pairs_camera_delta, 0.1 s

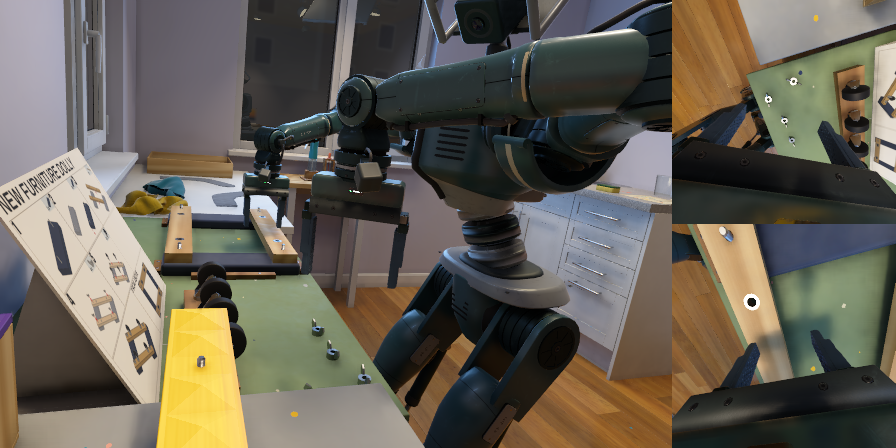R -187 -5 1177, -12 97 23, -95 -4 -32, 72. L 17 60 591, -10 97 23, -98 -14 16, 101. Base. Camera 370, 11 -97 -23

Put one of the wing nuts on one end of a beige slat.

R: position x=+0 y=+0 z=+0 | L: position x=+16 y=+35 z=+18 rotation rx=-0.1 ry=+0.2 rz=+0.3 grip=-35 | base forward=+0 left=+0 turn_left=+0.0
